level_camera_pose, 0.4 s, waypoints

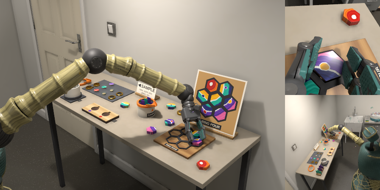R 240 860 1319, 18 69 -70, -97 0 -25, 49. Base. Camera 910, -1 43 90, 100 2 0
R560715580518569430403500475049 B500500500

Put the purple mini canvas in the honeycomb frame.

R560715580518569430403500475064
